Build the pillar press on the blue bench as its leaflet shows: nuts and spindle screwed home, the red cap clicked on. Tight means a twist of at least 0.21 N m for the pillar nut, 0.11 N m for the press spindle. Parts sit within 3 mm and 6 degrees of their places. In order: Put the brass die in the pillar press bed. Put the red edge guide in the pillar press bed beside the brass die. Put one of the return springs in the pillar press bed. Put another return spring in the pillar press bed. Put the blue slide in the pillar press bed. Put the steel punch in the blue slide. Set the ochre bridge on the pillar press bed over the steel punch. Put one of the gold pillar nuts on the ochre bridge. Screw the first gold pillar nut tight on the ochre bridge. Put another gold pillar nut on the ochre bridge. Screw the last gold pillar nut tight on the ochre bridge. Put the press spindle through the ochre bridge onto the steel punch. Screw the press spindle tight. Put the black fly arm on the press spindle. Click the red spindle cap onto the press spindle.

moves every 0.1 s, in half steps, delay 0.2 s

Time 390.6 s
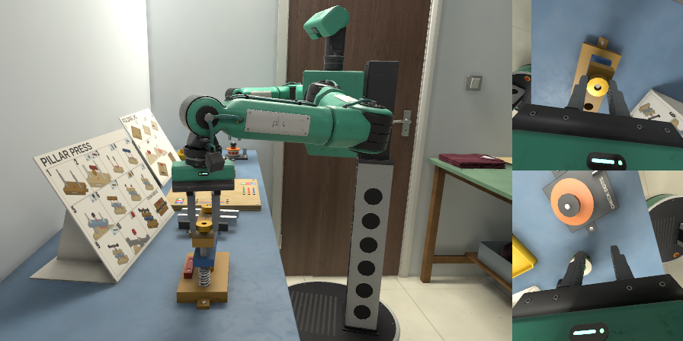C514 R474582728501600499596499473040e553526777 L474574422500600501400500503031e559528459

L500496500501608502500e496498499
L500496500501608502500
L500496500499606503500
L500496500498606501500e496500499
L500496500500608500500
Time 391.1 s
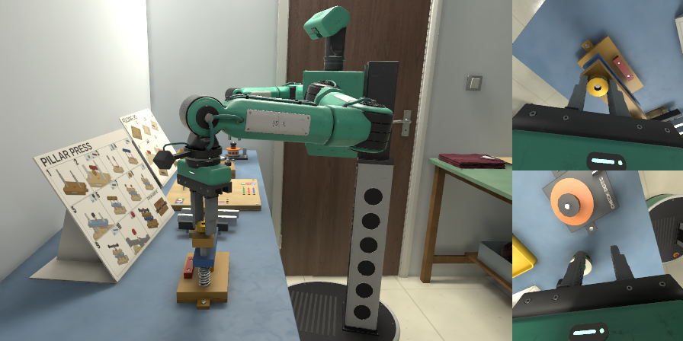C514 R474582728501600499596499473040e553526777 L474574422500600501440499580031e559528459

L500496500500608500500
L500496500501608502500
L500496500501606502500e496502499
L500496500501606502500
L501496502500608500500
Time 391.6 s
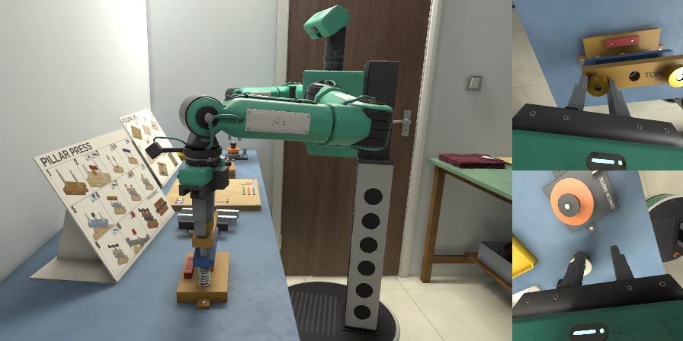C514 R474582728501600499596499473040e553526777 L474574422500600501545500589030e559527459

L501496502500608500500e496498499
L501496502500606500500
L501496502501606502500
L501494502501606502500e496500499
L501494502500606500500
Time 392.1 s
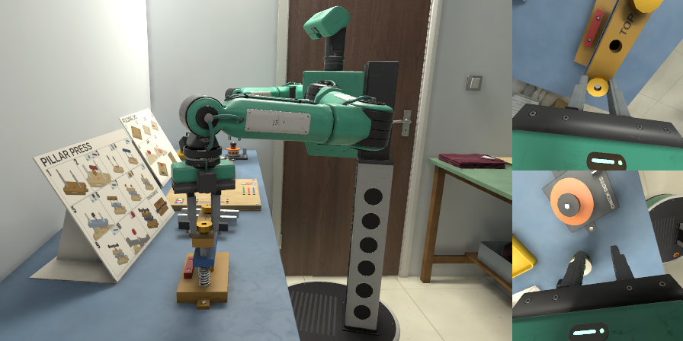C514 R474582728501600499596499473040e553526777 L474574422500600500599500511030e559526459

L501494502501606502500
L501494502501606502500e500498500
L501494502500582500500
L501494502500540500500
hold
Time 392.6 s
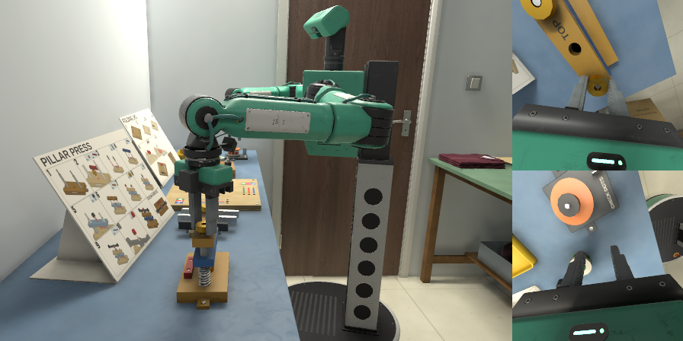C514 R474582728501600499596499473040e553527777 L474574422500600500565500424030e559526459

hold
L501494502501500502510
L501494502501500502509
hold
hold
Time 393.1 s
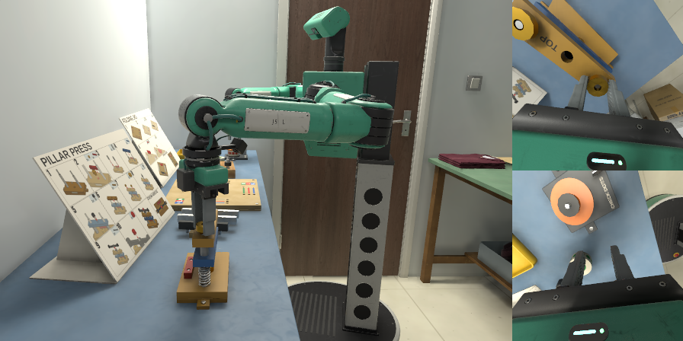C514 R474582728501600499596499473040e553526777 L474574422500600501556501417040e559526459

L504498501500492500500
L504498501500454500500
L503498501498412501500e496504499
L503498501498394501500
L503498501500390500500
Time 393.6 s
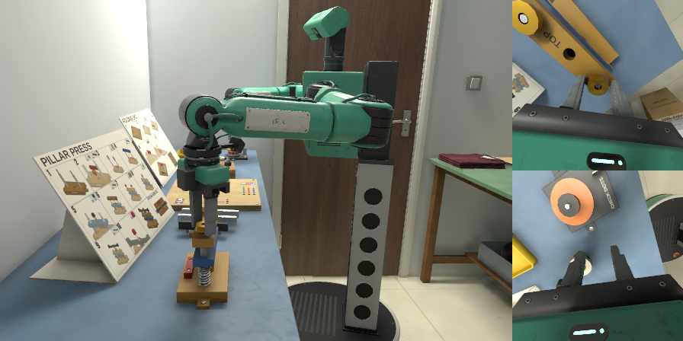C514 R474582728501600499596499473040e553526777 L474574422500600501574501433039e559526459

L504498501500390500500e496504499
L503496501500390500500
L503496501500390500500
L503498501500392500500e496502499
L501498502500392500500
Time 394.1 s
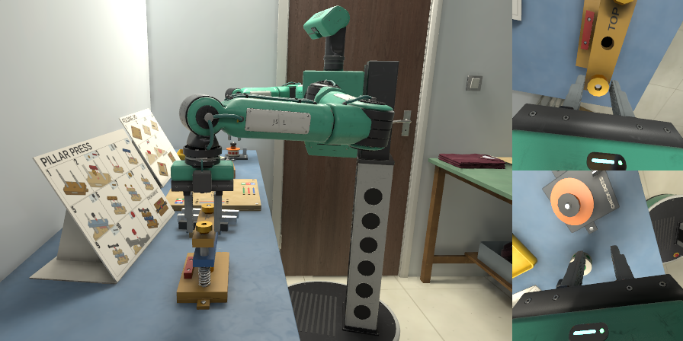C514 R474582728501600499596499473040e553526777 L474574422500600500596500529039e559526459

L501496502500390500500
L503496501500390500500e498504501
L503498503500390500500
L503498501500390500500
L503498501500390500500e496504499
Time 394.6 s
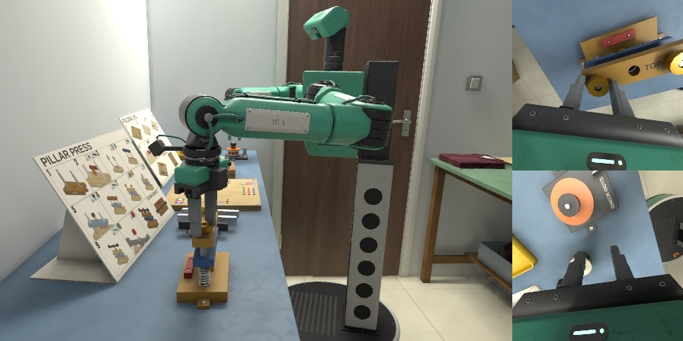C514 R474582728501600499596499473040e553526777 L474574422500600500524500597039e559527459

L503496501500392500500
L503496501500392500500
L503496501500390500500e498504501
L503498501500390500500
L503498501500390500500
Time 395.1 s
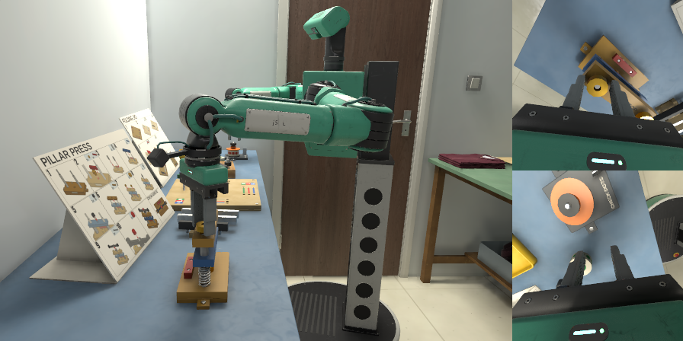C514 R474582728501600499596499473040e553526777 L474574422500600500429500571039e559528459

L503498501500390500500e498506501
L501496504500390500500
L503496501500390500500
L503498501500392500500e496504499
L503498501500398500500
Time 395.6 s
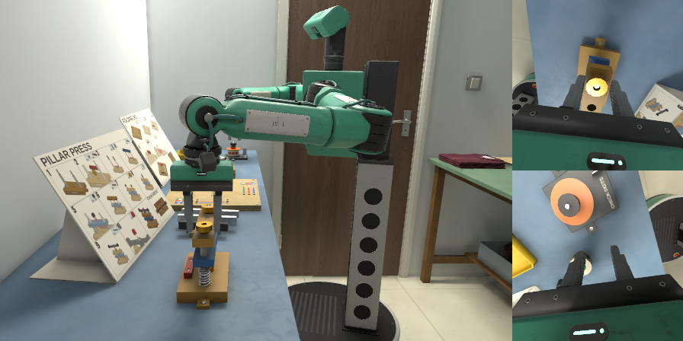C514 R474582728501600499596499473040e553526777 L474574422500600501401500485039e559529459

L503496501498436501500
L503496501498478501500
hold
L503498501500500500461
hold
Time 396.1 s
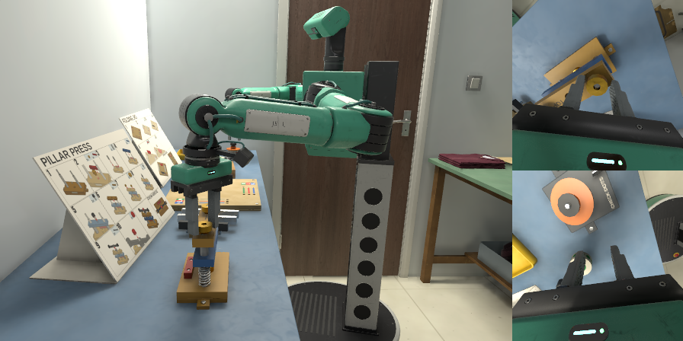C514 R474582728501600499596499473040e553526777 L474574422500600500434500425039e559529459

hold
hold
hold
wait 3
L502496499500508500500
L502496499500546500500
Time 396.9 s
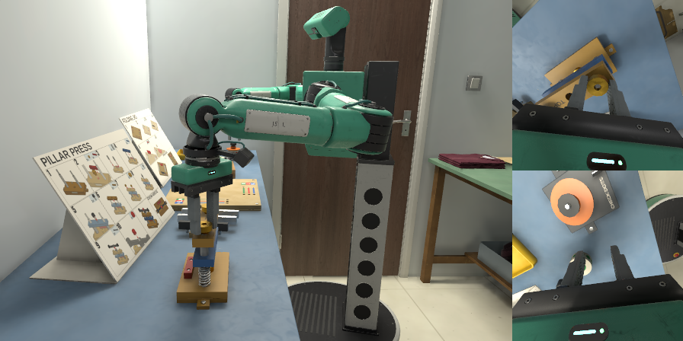C514 R474582728501600499596499473040e553526777 L474574422500600500434500425031e559529459

L502496499501588502500e500498500
L500496500501606502500
L500496500500610500500e501500502
L500496500500612500500
L500496500500612500500
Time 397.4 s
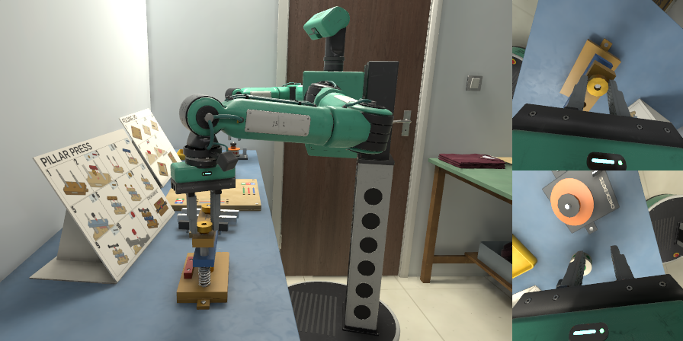C514 R474582728501600499596499473040e553526777 L474574422500600501402500479031e559528459

L500496500501610502500e496500499
L500496500501610502500
L500496500501612502500
L500496500501612502500e496498499
L500496500501610502500
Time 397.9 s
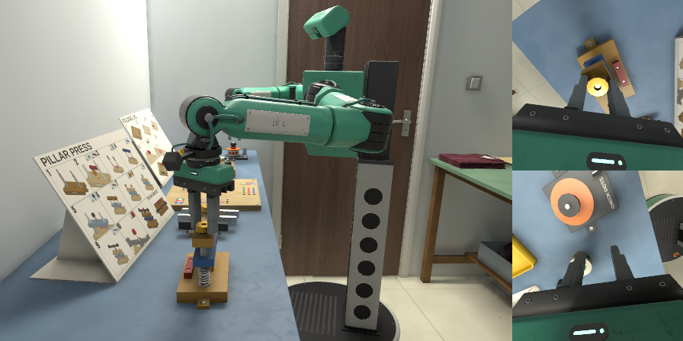C514 R474582728501600499596499473040e553526777 L474574422500600501432500573031e559527459

L500496500501610502500
L500496500501612502500e500498500
L500496500501612502500
L500496500501610502500
L501496502501610502500e500498500
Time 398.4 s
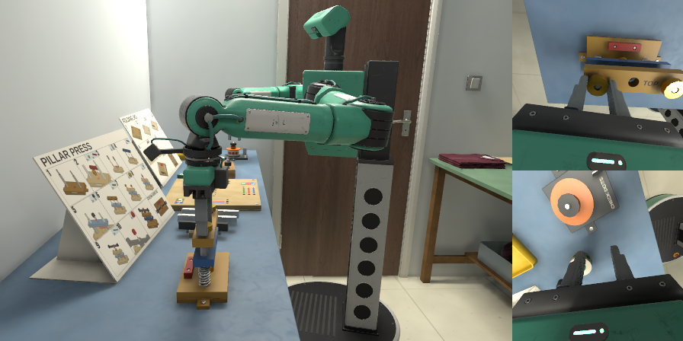C514 R474582728501600499596499473040e553526777 L474574422500600500528500596031e559527459

L501496502500612500500
L501496502500612500500e498502501
L501496502501610502500
L501496502502610499500
L501496502500610500500e498500501
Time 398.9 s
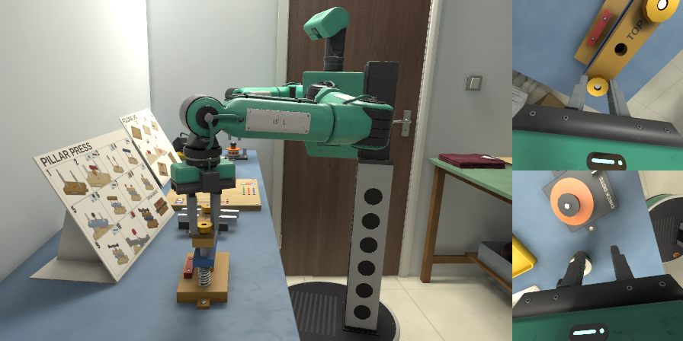C514 R474582728501600499596499473040e553526777 L474574422500600500597500524031e560526459

L501496502500610500500
L501496502500610500500
L501496502501602502500e496500499
L501496502500564500500
hold
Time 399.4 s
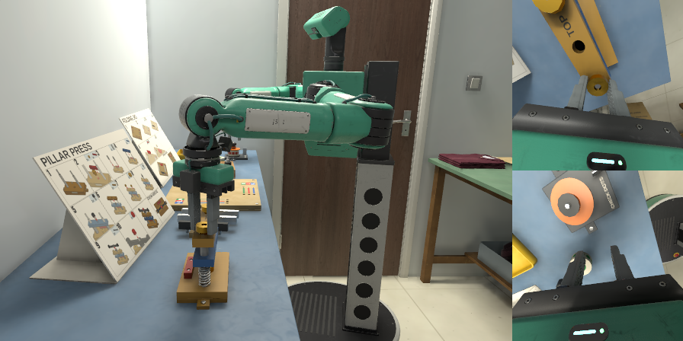C514 R474582728501600499596499473040e553526777 L474574422500600500571500429031e559526459

hold
hold
L501496502501500502510
L501496502501500502508
hold
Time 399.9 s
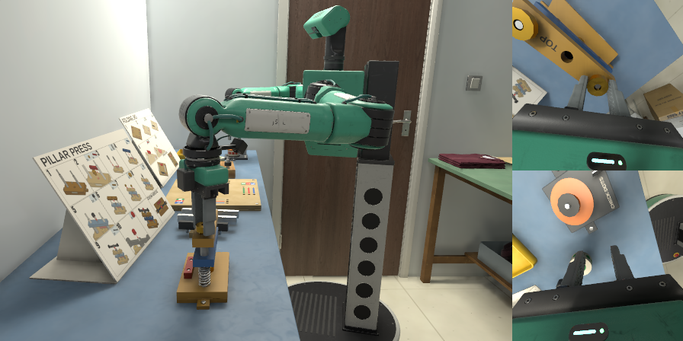C514 R474582728501600499596499473040e553526777 L474574422500600500556500417035e559526459

L504498501
L504498501500474500500
L504498501500430500500
L503498501500400500500e496504499
L503498501500392500500
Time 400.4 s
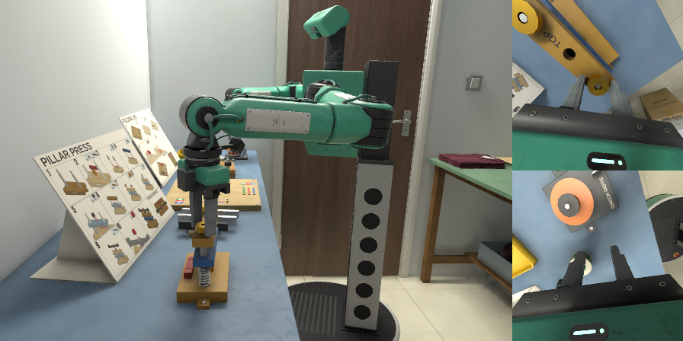C514 R474582728501600499596499473040e553526777 L474574422499600500574501433039e559526459

L503496501500392500500
L503496501499390498500e494504500
L503498501500390500500
L501498502500390500500
L503496501500390500500
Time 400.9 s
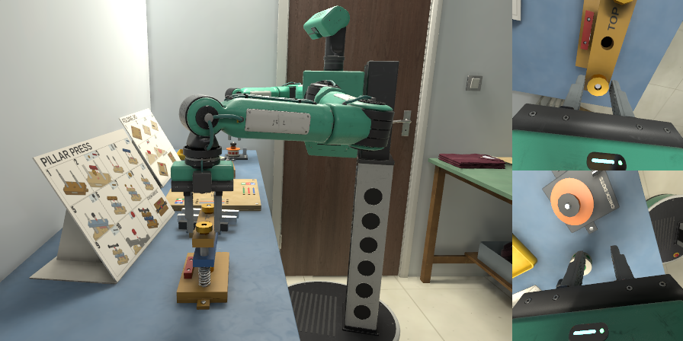C514 R474582728501600499596499473040e553526777 L474574422500600500596500529039e559527459

L503496501500390500500e498506501
L503498501500392500500
L503498501500392500500
L503498501500390500500
L503496501500390500500e496502499
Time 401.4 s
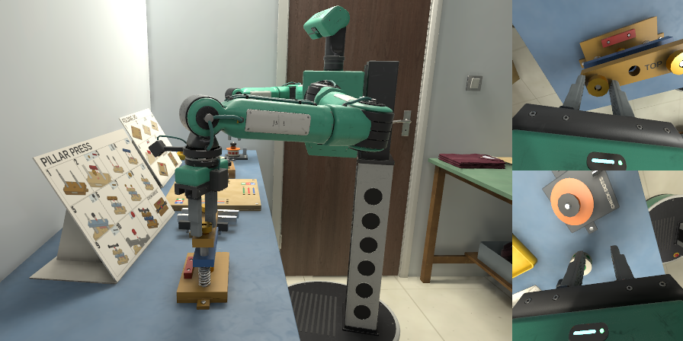C514 R474582728501600499596499473040e553526777 L474574422500600500524500597039e559527459

L503496501500390500500
L503498501500390500500e496504499
L503498501500390500500
L503496501500390500500e498506501
L503496503500392500500
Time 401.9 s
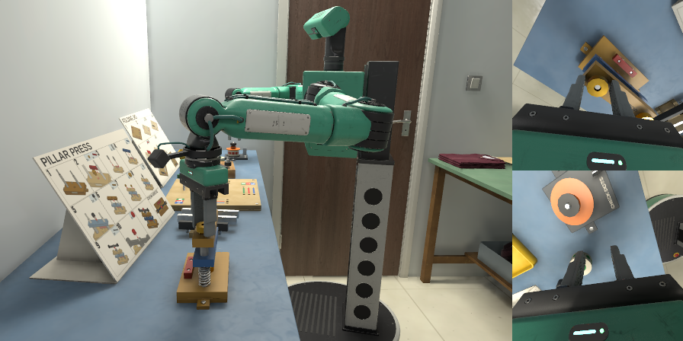C514 R474582728501600499596499473040e553526777 L474574422500600500429499570039e559528459

L503498503500392500500
L503498501500390500500e498504501
L501496502500390500500
L501496502500390500500
L503498501500390500500e498506501
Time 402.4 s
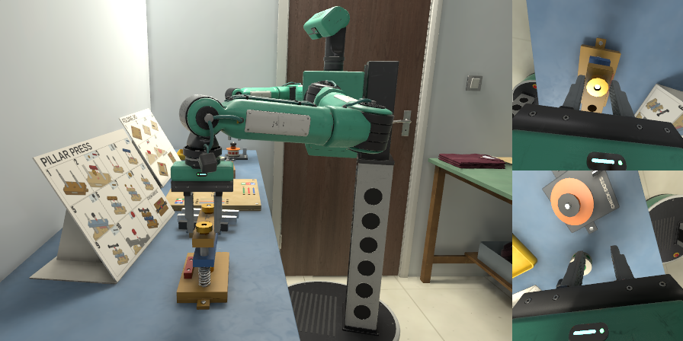C514 R474582728501600499596499473040e553526777 L474574422500600500403500475039e559529459

L503498501500416500500
L503498501500460500500
L503498501498490501500
hold
L503496501500500500461
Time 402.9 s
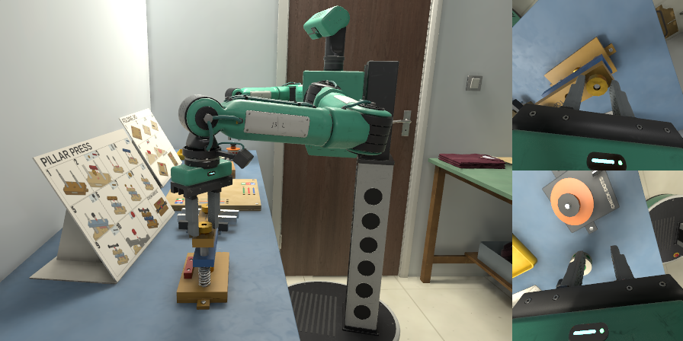C514 R474582728501600499596499473040e553526777 L474574422500600501434501425039e559529459

hold
hold
hold
L502498499500526500500
L502498499500570500500
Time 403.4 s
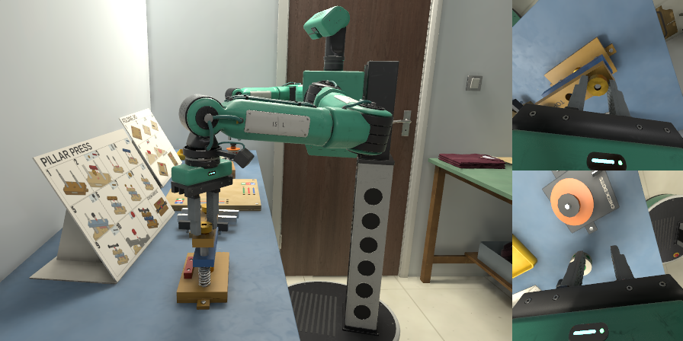C514 R474582728501600499596499473040e553526777 L474574422500600501434500425030e559529459

L502498499501600502500e500498500
L500498500501608502500
L500498500500610500500
L500498500498612501500e496500499
L500498500500612500500
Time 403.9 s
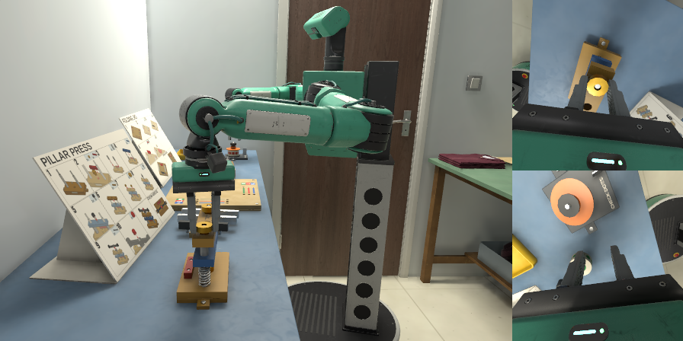C514 R474582728501600499596499473040e553526777 L474574422500600501400500499030e559528459

L500498500500612500500
L500498500501612502500e500498500
L500498500501612502500
L500498500501610502500
L500498500501610502500e496500499
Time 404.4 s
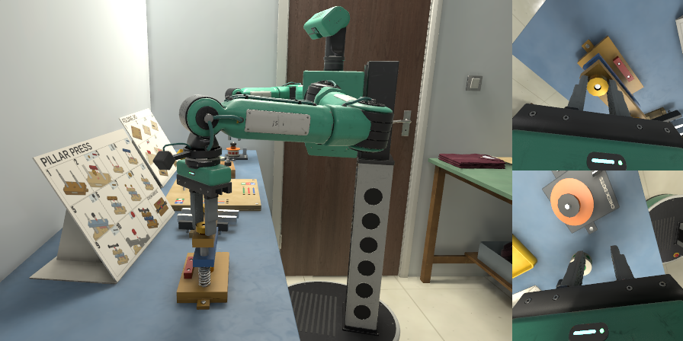C514 R474582728501600499596499473040e553526777 L474574422500600500440500580030e559528459

L500498500501612502500
L500498500501612502500
L500498500500610500500e498502501
L500498500500610500500
L501498502500612500500
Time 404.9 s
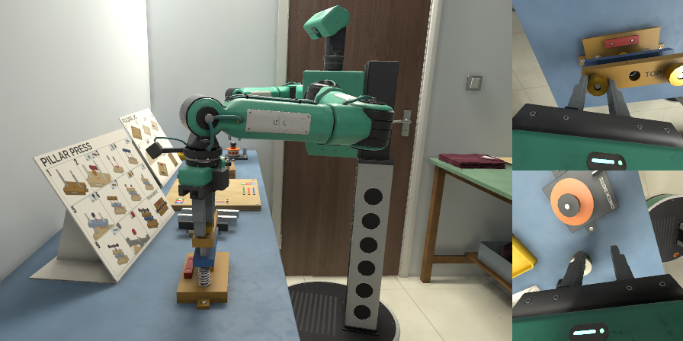C514 R474582728501600499596499473040e553526777 L474574422500600500547500588030e559527459

L501498502500612500500
L501498502500610500500e496500499
L501498502500610500500
L501498502502610499500
L501498502502610499500e494502500
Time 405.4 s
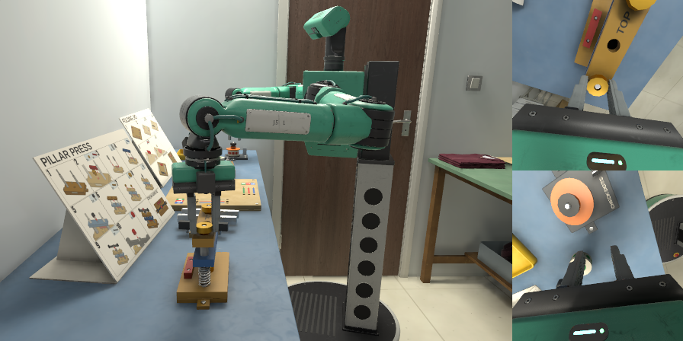C514 R474582728501600499596499473040e553526777 L474574422500600500600500504030e559526459

L501498502500610500500
L501498502501610502500
L501498502501584502500
L501498502500542500500
hold
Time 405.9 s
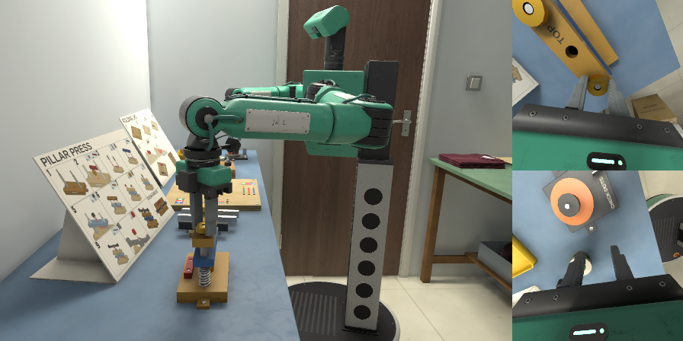C514 R474582728501600499596499473040e553526777 L474574422500600500565500424030e559526459

hold
L501498502501498502510
L501498502501498502509
hold
hold
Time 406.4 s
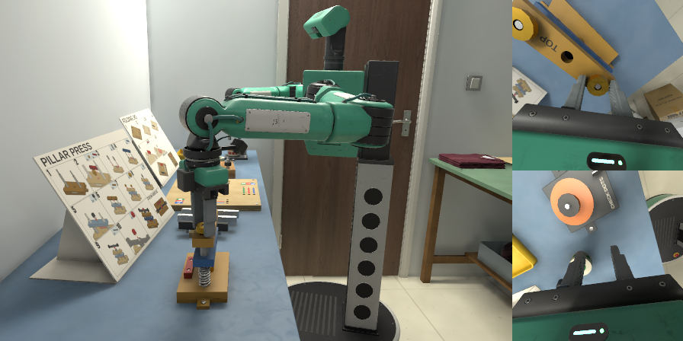C514 R474582728501600499596499473040e553526777 L474575422500600500557501417040e559526459

L504496501500492500500
L504496501500454500500e496506499
L503496501500414500500
L503498501500394500500
L503498501500390500500e496504499
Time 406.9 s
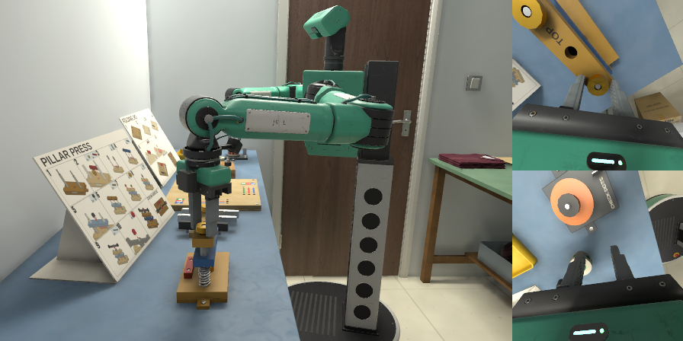C514 R474582728501600499596499473040e553526777 L474574422500600501581501441039e559526459

L503496501500390500500
L503496501499390498500
L503498501499390498500
L503498501500392500500e498508501
L503498501498392501500
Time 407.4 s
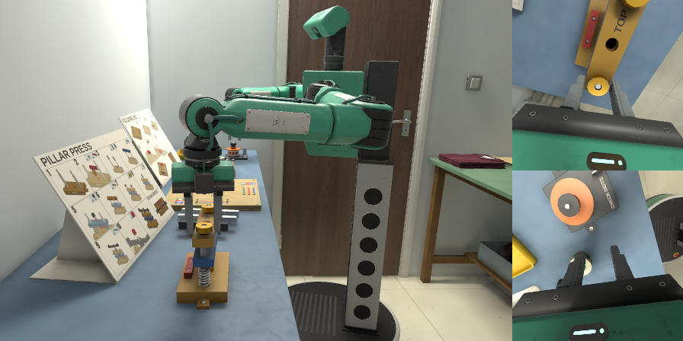C514 R474582728501600499596499473040e553526777 L474574422500600501592500539039e559526459

L503498501500390500500
L503496501500390500500
L503496501500390500500e496502499
L501498504500390500500
L501498502500390500500e498504501
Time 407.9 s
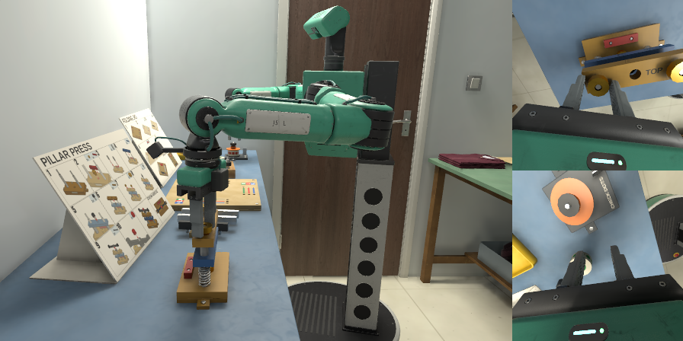C514 R474582728501600499596499473040e553526777 L474574422500600500524500597039e559527459

L503496501500390500500
L503496501500390500500e498506501
L503498501500392500500
L503498501500392500500
L503498501500390500500e498506501
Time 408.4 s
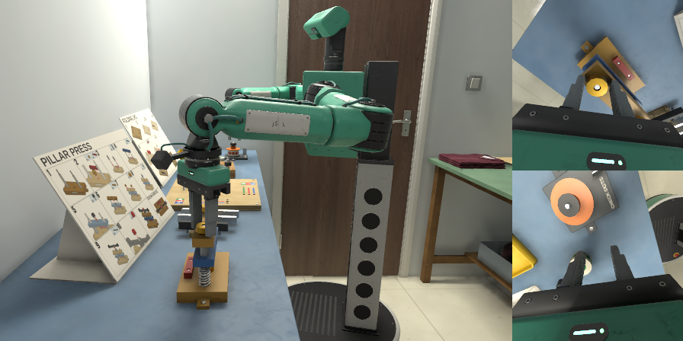C514 R474582728501600499596499473040e553526777 L474574422500600500422500563039e559528459

L503496501500390500500
L503496501500390500500
L503498501500390500500
L503498501500390500500e498506501
L503496501498398501500
